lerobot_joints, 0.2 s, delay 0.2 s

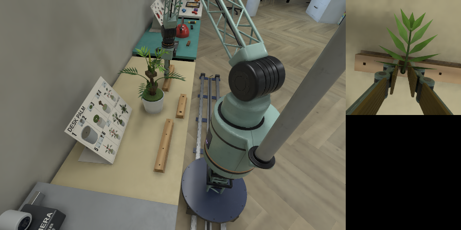R joints 55 54 108 7 16 118, 469 -606 793, 4 0 -100, 0 -100 0, 23. Torso joints 193. Base. Camera 251 574 1583, 9 -68 -72, -99 -15 2
{"j1.pos": 55.0, "j2.pos": 54.1, "j3.pos": 108.2, "j4.pos": 7.0, "j5.pos": 16.1, "j6.pos": 118.2, "grip.pos": 13, "t1.pos": 193.3, "forward.pos": 0.0, "left.pos": 0.0, "turn_left.pos": 0.0}

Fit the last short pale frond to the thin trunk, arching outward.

{"j1.pos": 55.0, "j2.pos": 54.6, "j3.pos": 108.3, "j4.pos": 7.5, "j5.pos": 15.3, "j6.pos": 117.8, "grip.pos": 13, "t1.pos": 193.4, "forward.pos": 0.1, "left.pos": 0.1, "turn_left.pos": 0.0}
